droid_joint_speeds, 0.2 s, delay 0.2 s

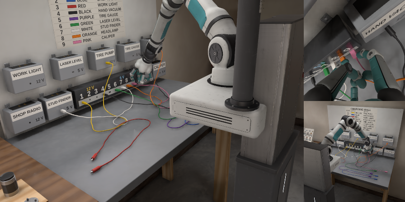R joints 25 45 93 -122 -17 -77, 729 -239 100, 57 1 -82, -82 1 -57, 39, tips 0 28 100, 21 -7 146, 16 22 109, -16 22 108, -20 -10 147. Torso joints 752. Base. Camera -287 829 526, 60 -71 -36, -77 -63 -5

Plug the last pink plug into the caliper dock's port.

[0.13, -0.43, 0.60, -0.09, 0.04, 0.10, 0.75, 0.000, 0.000, 0.000, 0.000, 0.000, 0.000, 0.000, 0.000, 0.000, 0.000, 0.000, 0.000, 0.000, 0.000, 0.000, 0.000, 0.000, 0.000, 0.00]
